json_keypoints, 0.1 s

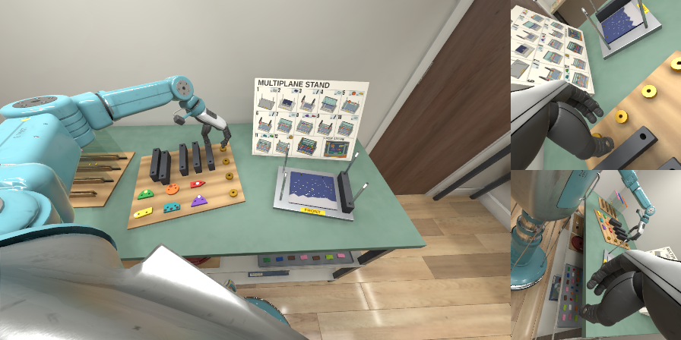R 383 -369 232, 0 0 -100, -3 100 0, 26, tips 16 26 125, 24 67 126, 6 68 126. L 517 411 102, -10 11 -99, -66 74 15, 35, tips 15 -22 124, 23 -72 125, 6 -72 125. Base. Head 28 49. Camera 135 37 544, 57 31 -76, 47 -88 0
{"right": {"points": [383.3, -368.6, 351.7, 383.8, -391.8, 231.7, 382.4, -345.3, 231.7], "thumb": [15.5, 25.9, 124.6], "index": [23.8, 67.0, 125.6], "middle": [6.0, 67.7, 125.8]}, "left": {"points": [529.6, 397.7, 220.1, 499.2, 431.7, 105.7, 535.4, 390.8, 97.3], "thumb": [15.3, -21.8, 124.0], "index": [23.4, -72.3, 125.4], "middle": [6.0, -72.0, 125.4]}, "base": [0.0, 0.0, 0.000], "head": [0.492, 0.861]}

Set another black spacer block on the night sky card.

{"right": {"points": [383.7, -368.5, 351.5, 384.2, -391.7, 231.5, 382.7, -345.3, 231.5], "thumb": [15.6, 25.9, 124.6], "index": [23.7, 66.9, 125.5], "middle": [6.0, 67.6, 125.8]}, "left": {"points": [526.2, 431.8, 200.1, 494.2, 465.8, 86.1, 531.8, 425.9, 77.2], "thumb": [14.5, -22.3, 124.0], "index": [23.3, -72.3, 125.4], "middle": [6.0, -71.9, 125.5]}, "base": [-0.1, 0.1, 0.000]}
